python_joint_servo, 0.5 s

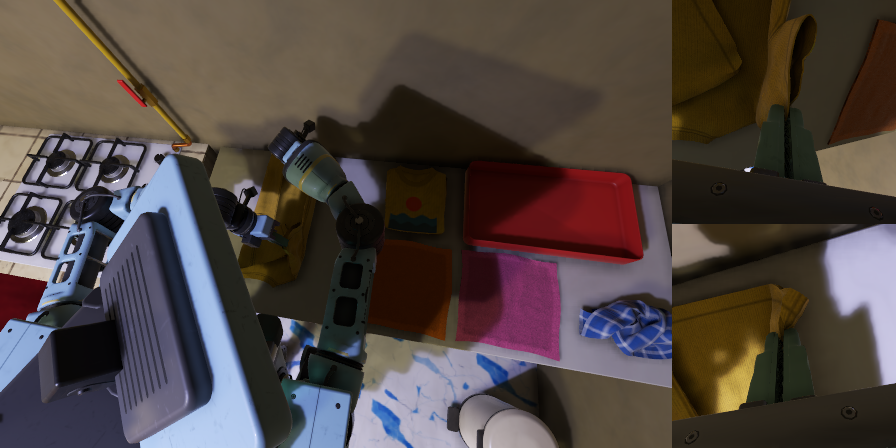R joints 112 8 -93 58 68 -79 57, 678 -75 67, 30 -12 -95, -7 -99 11, 2. L joints 107 23 -83 114 85 -69 85, 405 -48 126, -4 -47 -88, -6 -88 47, 3. Torso joints 385. Base. Camera 198 -315 898, 33 16 -93, 16 -98 -11
right.servo_j([1.963, 0.135, -1.617, 1.019, 1.187, -1.374, 0.997])
right.gripper.move(0.002)
left.servo_j([1.876, 0.404, -1.444, 1.984, 1.475, -1.197, 1.485])
left.gripper.move(0.003)
torso.move(0.385)
base.move(0.000, 0.000, 0.000)

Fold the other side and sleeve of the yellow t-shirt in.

right.servo_j([1.958, 0.234, -1.606, 1.106, 1.177, -1.376, 0.983])
right.gripper.move(0.003)
left.servo_j([1.877, 0.297, -1.448, 1.911, 1.449, -1.200, 1.519])
base.move(0.000, 0.035, 0.000)
